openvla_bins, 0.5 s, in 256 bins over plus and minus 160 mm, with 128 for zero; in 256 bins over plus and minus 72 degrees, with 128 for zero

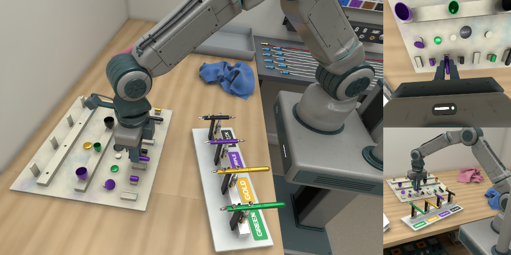R -138 67 607, -10 72 69, 11 -68 72, 11. Base. Camera 1341, 9 -71 -70

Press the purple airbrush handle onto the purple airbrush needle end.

160 80 85 128 127 126 0 128 128 128
